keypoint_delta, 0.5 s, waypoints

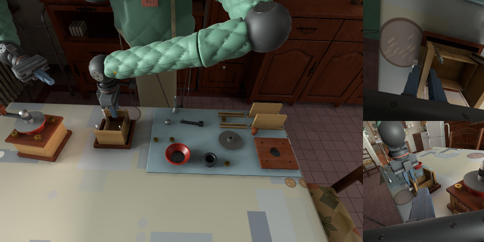R -478 532 654, 84 22 -50, -52 0 -86, 0. L -243 640 601, 0 100 0, -2 0 -100, 17. Base. Camera 716, 2 75 66, 100 -3 0

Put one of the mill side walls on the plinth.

R500500500502500504498500496 L502488500499501482500501519 B500500500
